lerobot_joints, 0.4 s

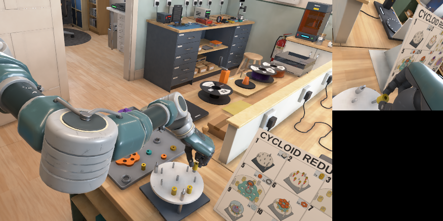R joints 104 90 -118 110 -132 65 -101, 463 -483 146, 0 0 -100, 71 -71 0, 2, tips 15 35 124, 16 59 126, 7 45 62, -10 43 56, -22 42 51. Torso joints 774. Base. Camera -46 -775 659, 65 56 -51, 70 -70 12
{"j1.pos": 103.8, "j2.pos": 89.9, "j3.pos": -118.2, "j4.pos": 109.9, "j5.pos": -132.5, "j6.pos": 64.8, "j7.pos": -101.5, "grip.pos": 2, "thumb_x.pos": 14.9, "thumb_y.pos": 35.1, "thumb_z.pos": 124.4, "index_x.pos": 15.5, "index_y.pos": 59.5, "index_z.pos": 125.7, "middle_x.pos": 6.5, "middle_y.pos": 45.2, "middle_z.pos": 62.3, "ring_x.pos": -10.0, "ring_y.pos": 43.1, "ring_z.pos": 55.8, "little_x.pos": -21.9, "little_y.pos": 41.9, "little_z.pos": 50.5, "t1.pos": 774.3, "forward.pos": 0.0, "left.pos": 0.0, "turn_left.pos": 0.0}

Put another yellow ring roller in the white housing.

{"j1.pos": 101.2, "j2.pos": 89.1, "j3.pos": -119.5, "j4.pos": 107.0, "j5.pos": -133.9, "j6.pos": 60.5, "j7.pos": -100.5, "grip.pos": 0, "thumb_x.pos": 15.9, "thumb_y.pos": 49.7, "thumb_z.pos": 119.5, "index_x.pos": 17.6, "index_y.pos": 45.3, "index_z.pos": 120.7, "middle_x.pos": 6.5, "middle_y.pos": 45.3, "middle_z.pos": 62.3, "ring_x.pos": -10.3, "ring_y.pos": 42.5, "ring_z.pos": 56.0, "little_x.pos": -21.4, "little_y.pos": 41.5, "little_z.pos": 50.8, "t1.pos": 774.3, "forward.pos": 0.0, "left.pos": 0.0, "turn_left.pos": 0.0}
